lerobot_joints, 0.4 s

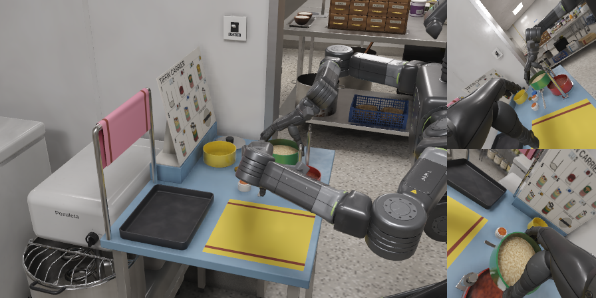R joints 94 28 -93 118 -128 87 -85, 451 -37 950, 0 4 -100, 100 -5 0, 96, tips 16 -17 120, 22 113 119, 4 112 123, -12 107 121, -28 106 102. L joints 68 71 -61 95 143 -64 -70, 449 249 1029, 9 -49 -86, -15 85 -50, 96, tips 15 12 123, 21 -106 124, 4 -106 125, -13 -107 122, -28 -104 102. Torso joints 280. Base. Camera 234 1314 1642, 26 -85 -45, -96 -29 0
{"right_j1.pos": 93.6, "right_j2.pos": 27.7, "right_j3.pos": -93.5, "right_j4.pos": 117.7, "right_j5.pos": -128.0, "right_j6.pos": 87.4, "right_j7.pos": -84.5, "right_grip.pos": 100, "right_thumb_x.pos": 15.9, "right_thumb_y.pos": -17.3, "right_thumb_z.pos": 120.2, "right_index_x.pos": 21.6, "right_index_y.pos": 113.1, "right_index_z.pos": 119.2, "right_middle_x.pos": 4.2, "right_middle_y.pos": 111.5, "right_middle_z.pos": 123.1, "right_ring_x.pos": -12.3, "right_ring_y.pos": 107.2, "right_ring_z.pos": 121.2, "right_little_x.pos": -28.2, "right_little_y.pos": 105.5, "right_little_z.pos": 101.5, "left_j1.pos": 68.3, "left_j2.pos": 70.8, "left_j3.pos": -60.9, "left_j4.pos": 94.7, "left_j5.pos": 143.3, "left_j6.pos": -64.0, "left_j7.pos": -70.5, "left_grip.pos": 100, "left_thumb_x.pos": 15.0, "left_thumb_y.pos": 12.0, "left_thumb_z.pos": 123.1, "left_index_x.pos": 21.1, "left_index_y.pos": -105.7, "left_index_z.pos": 124.2, "left_middle_x.pos": 4.0, "left_middle_y.pos": -106.2, "left_middle_z.pos": 125.3, "left_ring_x.pos": -12.6, "left_ring_y.pos": -106.9, "left_ring_z.pos": 121.5, "left_little_x.pos": -28.2, "left_little_y.pos": -104.4, "left_little_z.pos": 102.2, "t1.pos": 280.4, "forward.pos": 0.0, "left.pos": 0.0, "turn_left.pos": 0.0}

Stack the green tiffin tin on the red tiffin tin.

{"right_j1.pos": 93.0, "right_j2.pos": 27.1, "right_j3.pos": -93.9, "right_j4.pos": 125.7, "right_j5.pos": -128.6, "right_j6.pos": 92.6, "right_j7.pos": -77.5, "right_grip.pos": 100, "right_thumb_x.pos": 12.8, "right_thumb_y.pos": -8.1, "right_thumb_z.pos": 122.2, "right_index_x.pos": 21.1, "right_index_y.pos": 102.2, "right_index_z.pos": 123.6, "right_middle_x.pos": 4.5, "right_middle_y.pos": 101.2, "right_middle_z.pos": 124.7, "right_ring_x.pos": -10.5, "right_ring_y.pos": 99.4, "right_ring_z.pos": 123.1, "right_little_x.pos": -28.2, "right_little_y.pos": 105.9, "right_little_z.pos": 100.9, "left_j1.pos": 68.2, "left_j2.pos": 70.7, "left_j3.pos": -60.9, "left_j4.pos": 94.6, "left_j5.pos": 143.3, "left_j6.pos": -64.1, "left_j7.pos": -70.5, "left_grip.pos": 100, "left_thumb_x.pos": 15.0, "left_thumb_y.pos": 12.0, "left_thumb_z.pos": 123.1, "left_index_x.pos": 21.1, "left_index_y.pos": -105.7, "left_index_z.pos": 124.2, "left_middle_x.pos": 4.0, "left_middle_y.pos": -106.2, "left_middle_z.pos": 125.3, "left_ring_x.pos": -12.6, "left_ring_y.pos": -106.9, "left_ring_z.pos": 121.5, "left_little_x.pos": -28.2, "left_little_y.pos": -104.4, "left_little_z.pos": 102.2, "t1.pos": 280.5, "forward.pos": 0.0, "left.pos": 0.0, "turn_left.pos": 0.0}
